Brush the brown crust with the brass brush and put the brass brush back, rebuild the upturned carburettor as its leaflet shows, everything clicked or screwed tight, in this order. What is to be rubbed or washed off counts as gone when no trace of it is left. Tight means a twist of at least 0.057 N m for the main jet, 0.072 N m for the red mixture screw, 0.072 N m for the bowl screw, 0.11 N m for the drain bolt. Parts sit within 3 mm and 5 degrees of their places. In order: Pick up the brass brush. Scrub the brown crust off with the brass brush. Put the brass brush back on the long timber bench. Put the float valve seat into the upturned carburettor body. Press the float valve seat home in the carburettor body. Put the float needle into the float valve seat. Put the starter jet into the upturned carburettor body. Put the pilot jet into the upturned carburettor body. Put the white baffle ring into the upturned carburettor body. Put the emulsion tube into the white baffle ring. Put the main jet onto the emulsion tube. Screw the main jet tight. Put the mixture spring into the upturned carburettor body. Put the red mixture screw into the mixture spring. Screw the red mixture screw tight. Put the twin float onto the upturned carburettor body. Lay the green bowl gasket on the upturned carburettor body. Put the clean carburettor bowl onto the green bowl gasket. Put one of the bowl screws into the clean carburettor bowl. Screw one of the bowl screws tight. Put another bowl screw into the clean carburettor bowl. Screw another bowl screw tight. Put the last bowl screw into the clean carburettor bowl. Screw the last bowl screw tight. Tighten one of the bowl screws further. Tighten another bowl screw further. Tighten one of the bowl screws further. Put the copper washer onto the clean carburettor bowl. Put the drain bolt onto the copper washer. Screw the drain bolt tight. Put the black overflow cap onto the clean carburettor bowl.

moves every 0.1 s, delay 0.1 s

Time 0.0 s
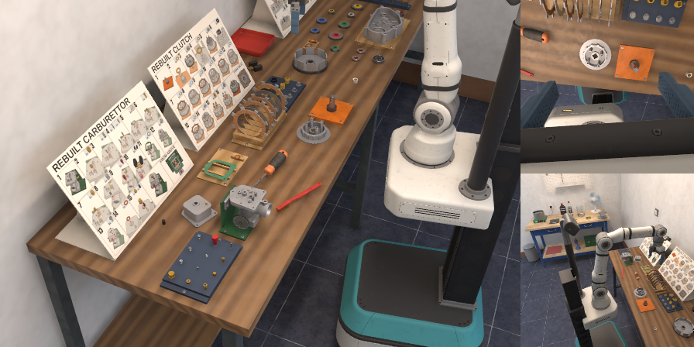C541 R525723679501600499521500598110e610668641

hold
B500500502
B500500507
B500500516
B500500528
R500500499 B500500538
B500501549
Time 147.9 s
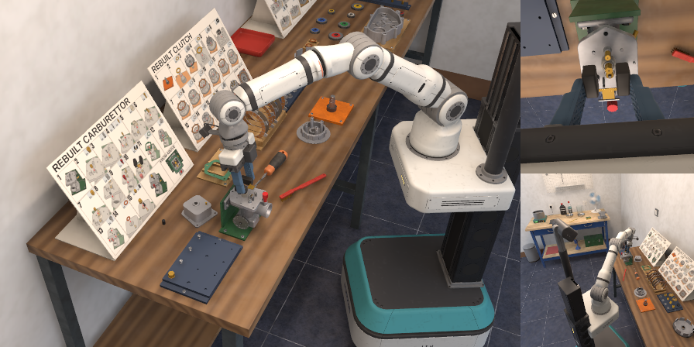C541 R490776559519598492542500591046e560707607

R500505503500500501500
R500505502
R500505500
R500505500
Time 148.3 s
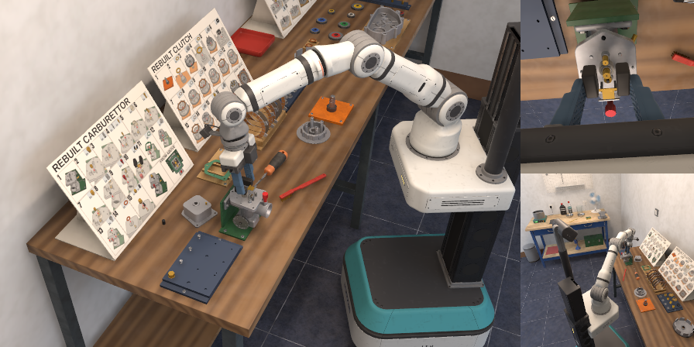C541 R489778560518598492541500591046e561706607

R500506500
R500506500
R500506500
R500506500
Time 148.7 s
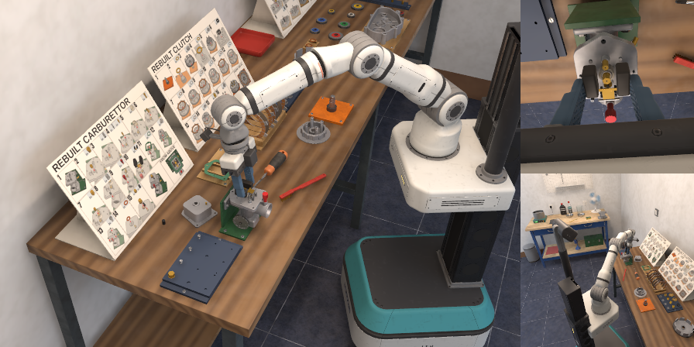C541 R489780560518598492542500591046e560706607

R501506500
R501504500
R500502500
hold
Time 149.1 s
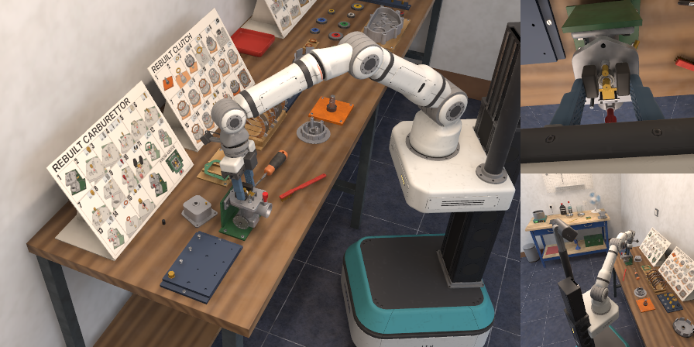C541 R489782560518598492542500591046e560707607

hold
R500500500
R500500500501500501510
R500500500501500501508
R500500500500500500500
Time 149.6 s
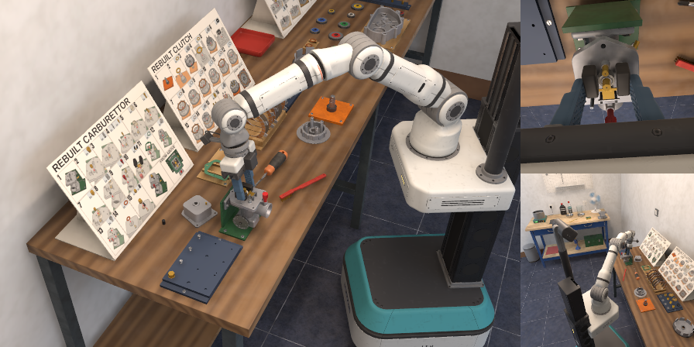C541 R489782560517598492541500591049e560707607

hold
R500499500
hold
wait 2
R500490500
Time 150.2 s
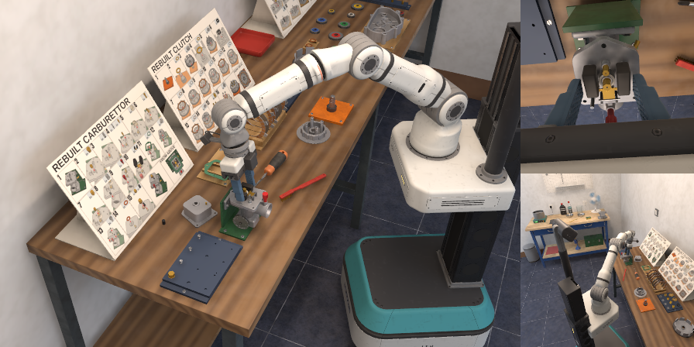C541 R489782560518598492541500591054e560707607

R502481501
R508476504
R515477509
R525479515
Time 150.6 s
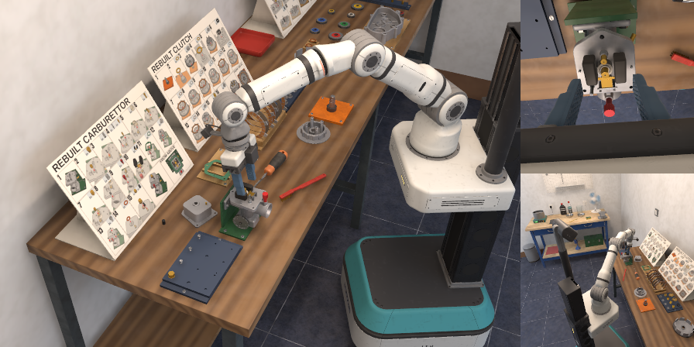C541 R491776561517598492541500591054e562704608

R534481520
R539484522
R540488523
R540491523
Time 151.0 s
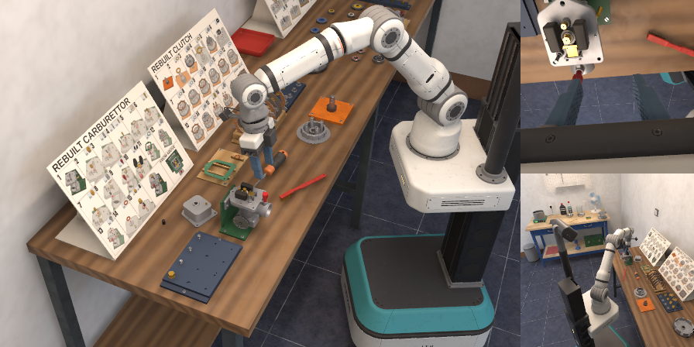C541 R503768568517598492542500591054e574690614

R540493523
R536496520
R529500516
R519504511
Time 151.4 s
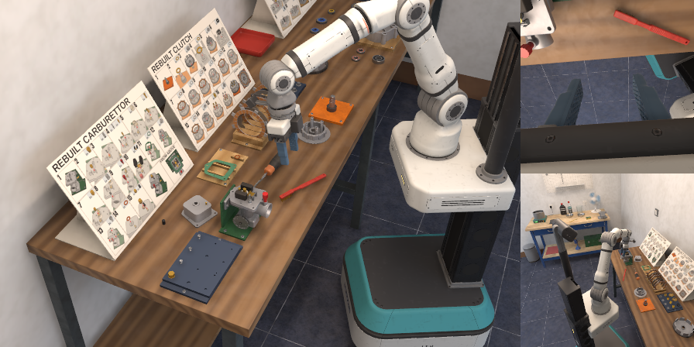C541 R520766578517598492542500591054e589679622

R512505507
R506503503
R502501501
hold
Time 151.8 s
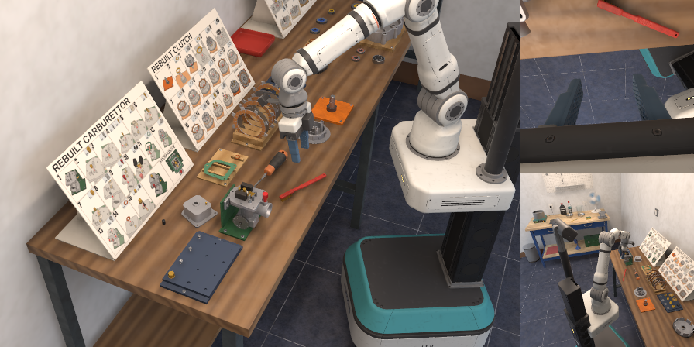C541 R526767581517598492542500591054e593676625

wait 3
B500500505
B500500513
B500500524
R501500499 B500500535
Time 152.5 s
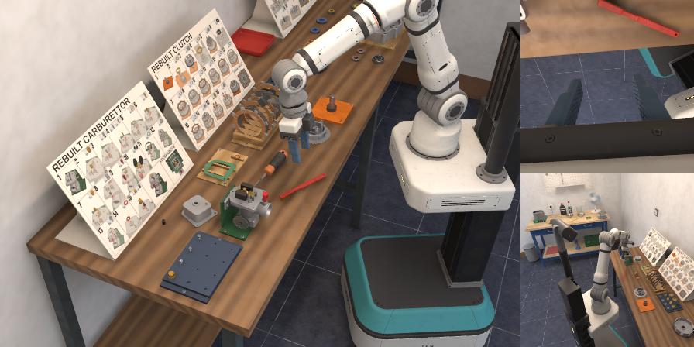C541 R526767580518598492541500591054e593676624

B500501548
R501500499 B501501560
B501502572
R501500499 B502503582
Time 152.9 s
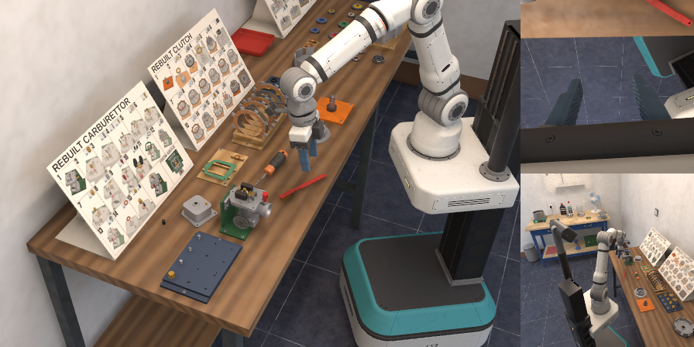C541 R533767571518598494533500594054e596676620

B502504590
B502505598
R500500499 B502506605
R501500498500499500500 B501507610
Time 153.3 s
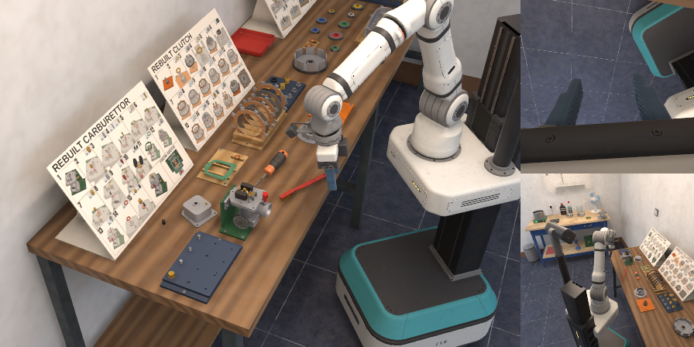C541 R547767552519598497515500599054e600676613

B502510612
B504513610
B504513604
B502512606
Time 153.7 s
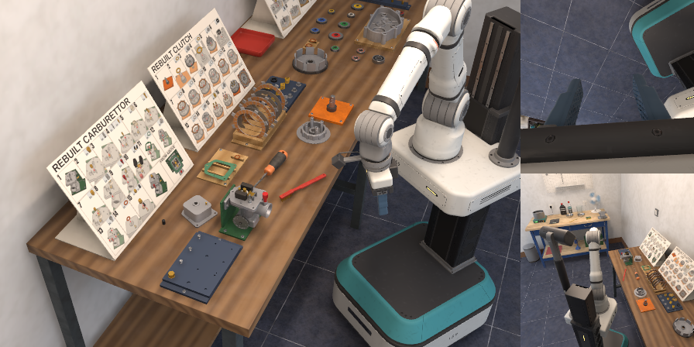C541 R574767531519598502489500599054e610676603

B505516602
R499502497 B504518592
B501515585
B501519581
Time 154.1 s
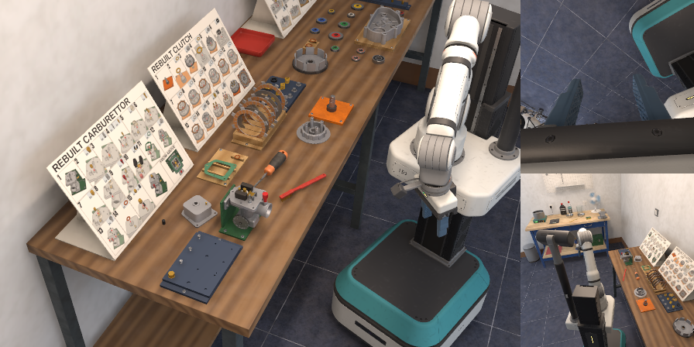C541 R604768515518598508464499593054e620676595

B501523569
B498521563
B498522561
R500499501 B499526546
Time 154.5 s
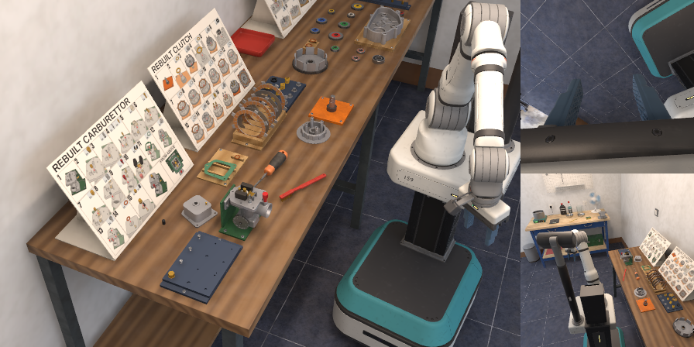C541 R628768511516598511446500584054e629676591

B497525536
R497499502500501500500 B497525530
B497526521
hold
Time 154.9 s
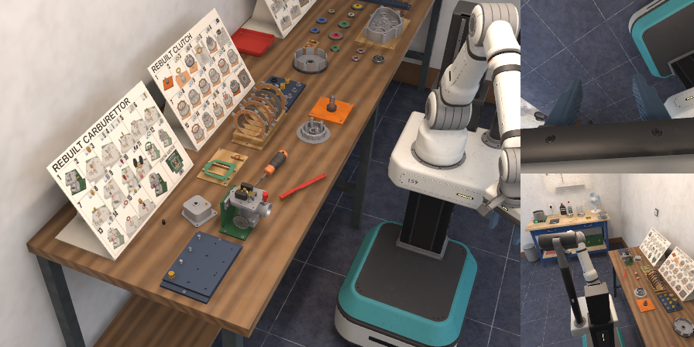C541 R641767510515598512438500579054e633676590

B501527509
R500498502 B509527508
B518527498
B525526488
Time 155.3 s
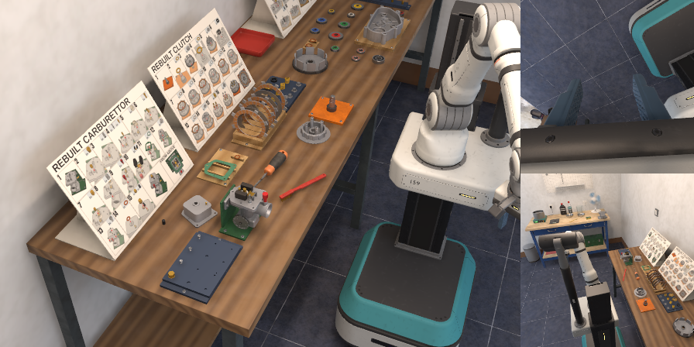C541 R647767509514598512435500576054e635676588

R497500500 B532525483
B538524482
B542524482
B546523482
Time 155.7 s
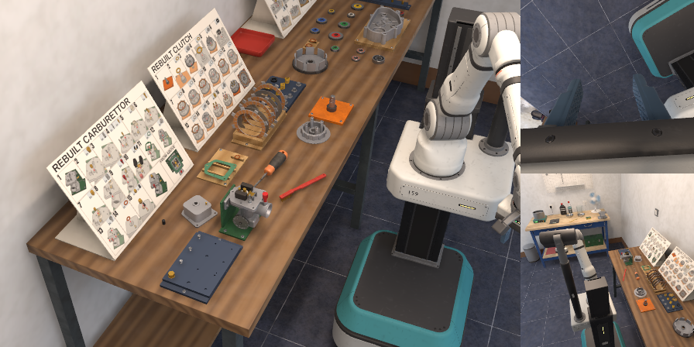C541 R643767497514598513434500576054e631676576

B550522482
B553522481
B553521481
B552520481
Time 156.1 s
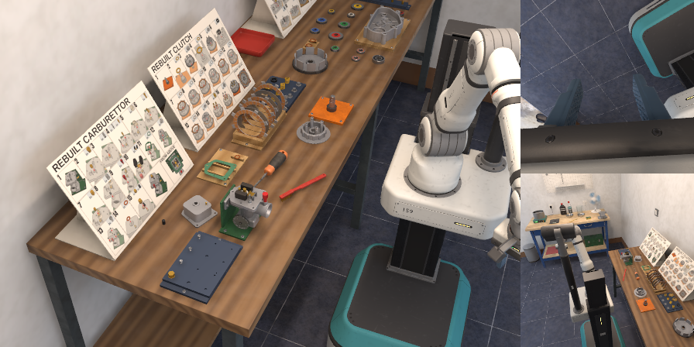C541 R636767478514598513434500575054e624676557

B551520481
B548519481
B544519481
B539518481
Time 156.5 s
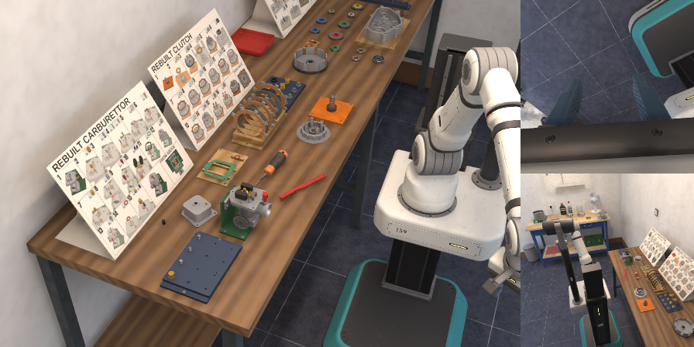C541 R628767458514598513434500575054e616676538

B533518481
B526517481
R500499501 B519517481
B512517481
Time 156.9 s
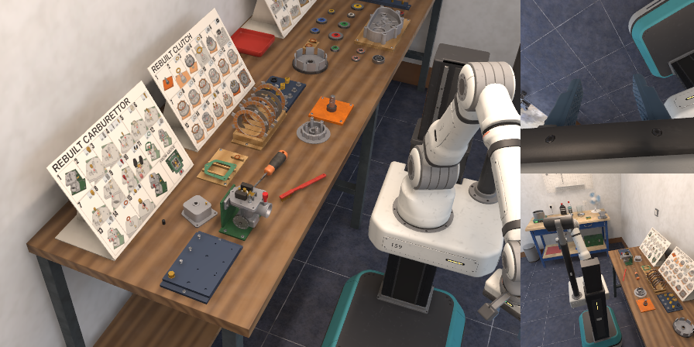C541 R623767445514598513434500575054e611676525

B505517480
B502517476
B500516476
B500516469
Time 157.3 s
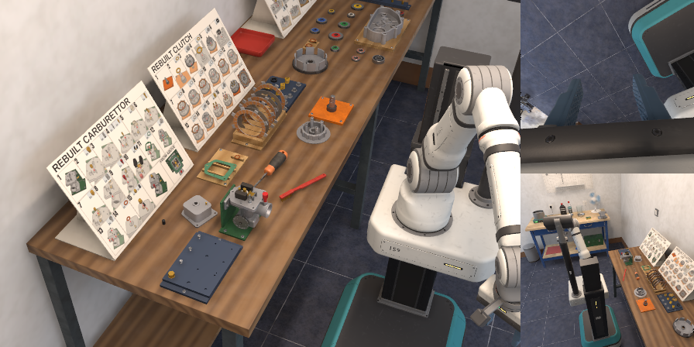C541 R619767443514598513436500577054e609676522

B500516463
B500515455
R499500500 B500515445
B500514435
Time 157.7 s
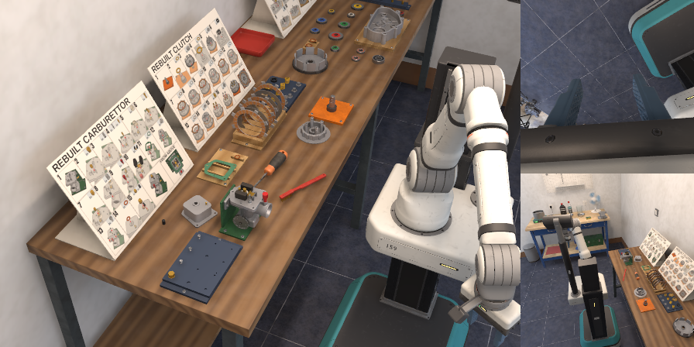C541 R609767443515598511442500581054e606676523

B499514426
B499513417
R500500501 B500511410
B500510400
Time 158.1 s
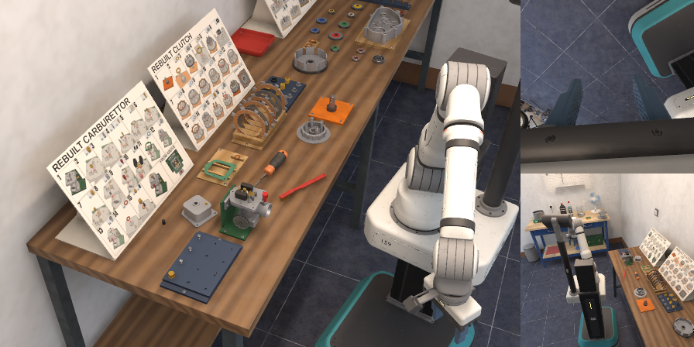C541 R591767445517598509454500589054e599676525

R498500500 B499510391
B499508387
B499505387
B499504382
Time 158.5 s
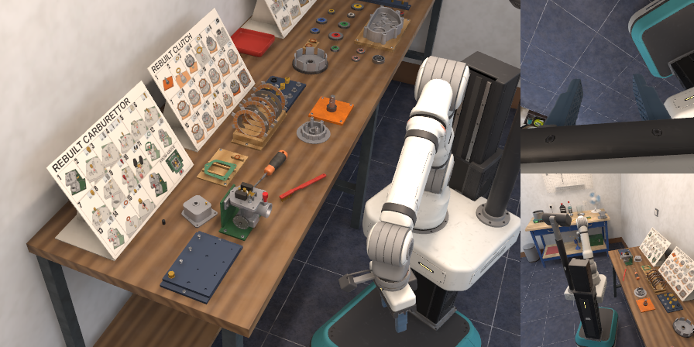C541 R564767453518598505474500597054e588676529

R500500500 B498503379
B499500381
B500498381
B501497378
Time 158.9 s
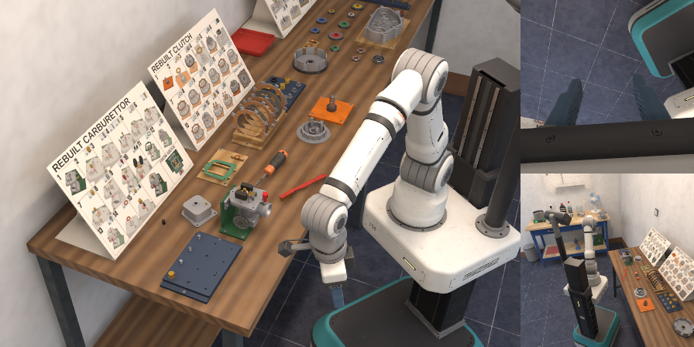C541 R536767468519598501498500600054e579676536

R500500500500501500500 B502495379
B502494381
B501493385
B501490391
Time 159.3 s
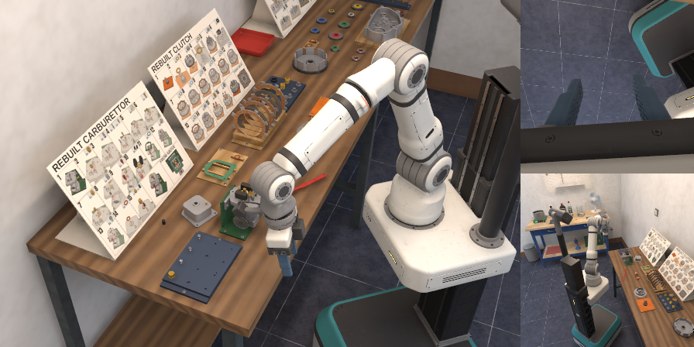C541 R513767489519598496523500597054e570676545

B501488398
B500487404
B500485416
R500500500 B498484428
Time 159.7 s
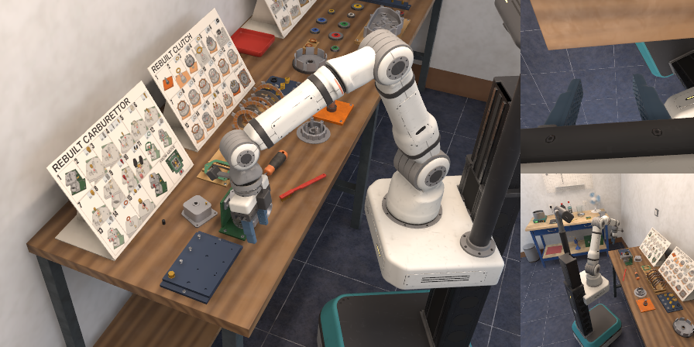C541 R496767512517598492543500590054e564676555

B497483436
B497481446
R500501501500499500500 B497480457
B497479467
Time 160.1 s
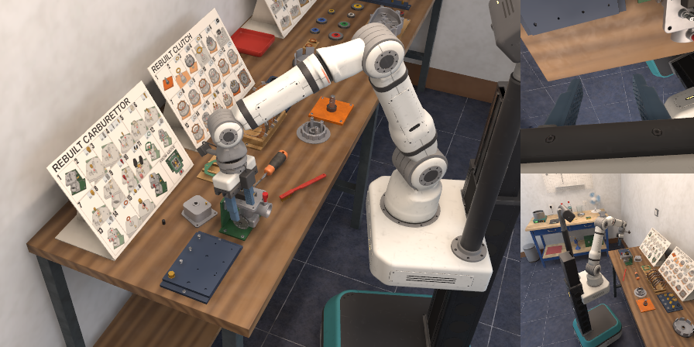C541 R488767528516598490555500584054e561676561

R501500498 B497479480
hold
hold
hold
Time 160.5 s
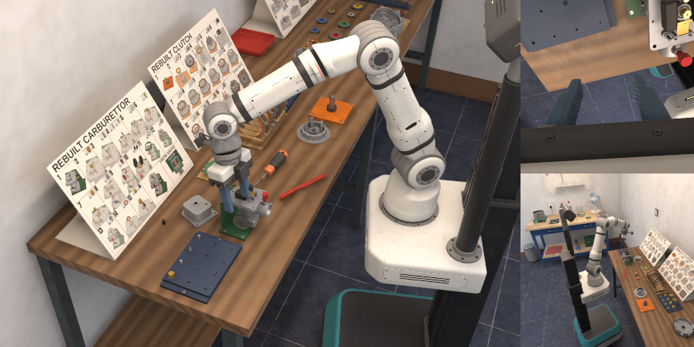C541 R485768534516598489558500581054e560676563

hold
hold
hold
R500497500 B500500500
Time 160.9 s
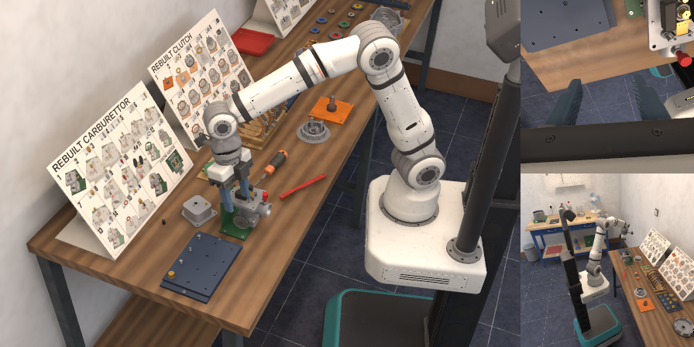C541 R485767534516598489558500581054e560676563

R500494502500500500531
R496494510501498501500
R497495520502497503500
R494503534502496503500
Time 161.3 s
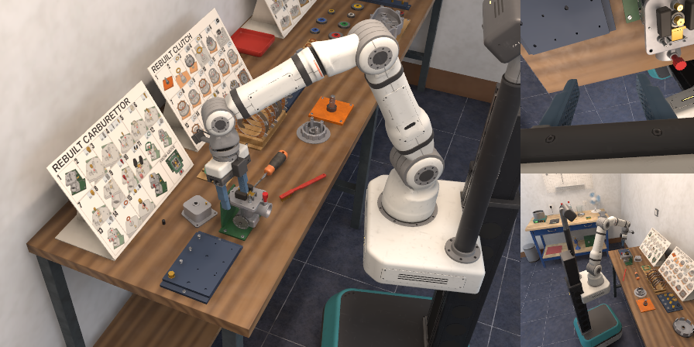C541 R484765537515598490557500582067e559676564

R490512544502497503500
R489517549502497502500
R490519550502497502500
R489521549502497502500
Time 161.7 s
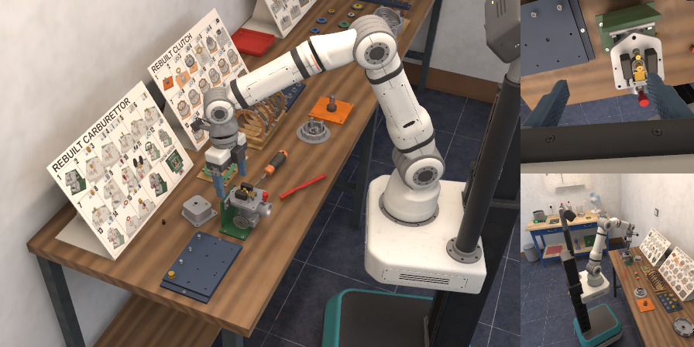C541 R480770555512599493553500585085e559676569

R489522548502498503500
R490522548501498503500
R491523548501498502500
R490524548502498502500
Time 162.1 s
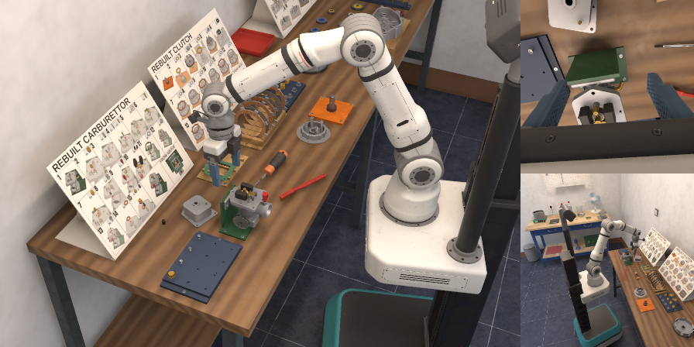C541 R476780575508600495550501587085e554678575

R490524547502497502500
R490525546502497502500
R490526546502498502500
R490527545502498502500
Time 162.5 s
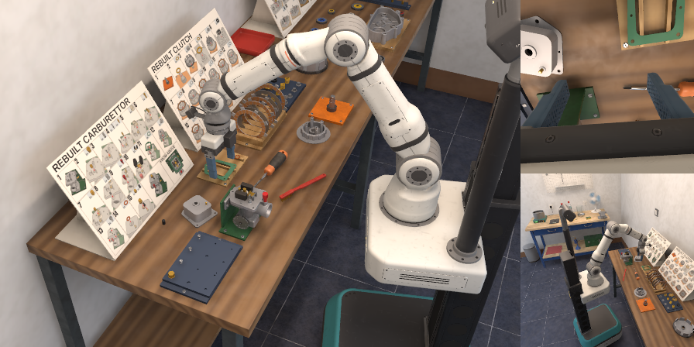C541 R472790595506600497547500588085e547683583

R491527544502497503500
R492526538502497503500
R493523529501497503500
R495518519501498503500
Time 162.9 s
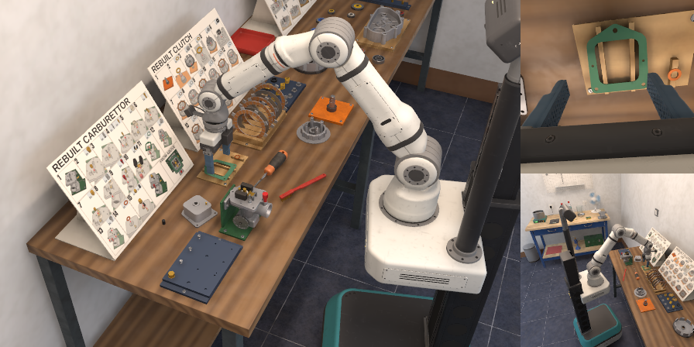C541 R468802612503600499543500590085e540689591

R498513510501498502500
R500507504
R500502501501499501500
hold
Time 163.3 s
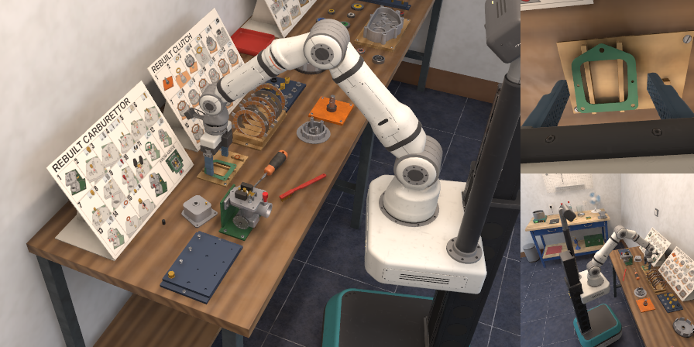C541 R467807616500600500541500591085e538692594

hold
hold
hold
R499502498500501500500
R499506497
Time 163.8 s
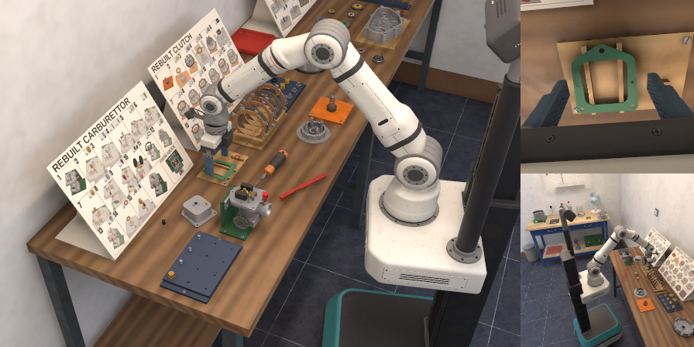C541 R467806616500600500541500591085e538692594

R499509498
R500509499
R500505500
R500502500
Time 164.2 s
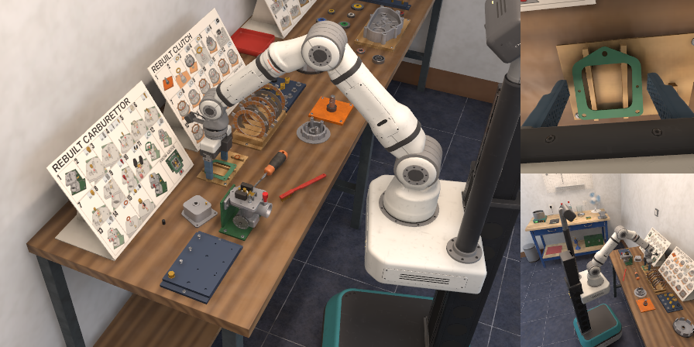C541 R466810615500600500542500591085e536693594

hold
R500500500500500499490
hold
hold
hold
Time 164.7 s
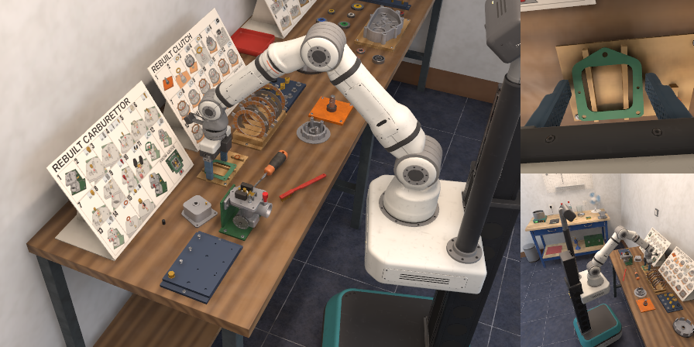C541 R466810615501600500542500591077e536693594

hold
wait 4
R500495500
R501490500
R502483498
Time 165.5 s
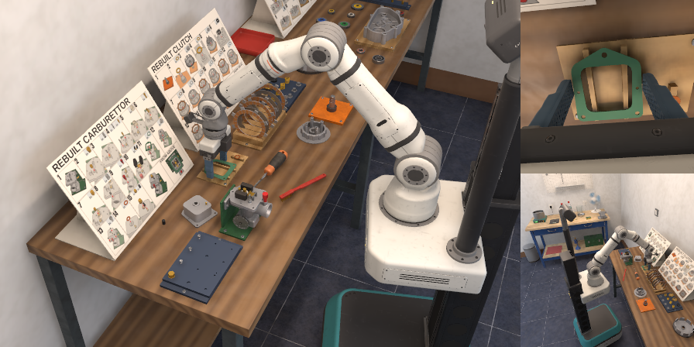C541 R466809615501600500542500591076e536693594

R503476493
R506467483
R511461473
R514461465
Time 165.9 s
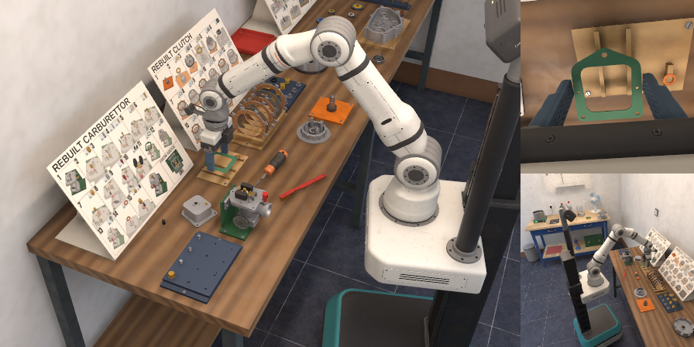C541 R468798611500600500542500591076e541688591

R516465461
R517469458
R518471456
R519475454
